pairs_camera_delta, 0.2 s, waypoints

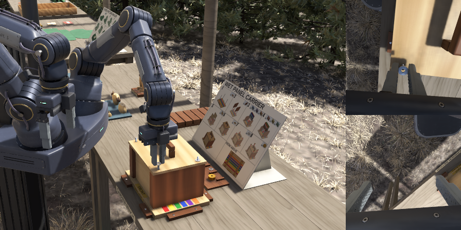R -292 47 1073, -2 91 41, 27 -39 88, 110. L -46 141 1301, -2 91 41, 89 -17 43, 16. Base. Camera 1629, 2 -91 -41

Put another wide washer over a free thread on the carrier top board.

R: position x=+0 y=+0 z=+0 | L: position x=+0 y=+4 z=+1 grip=-16 | base forward=+0 left=+0 turn_left=+0.0
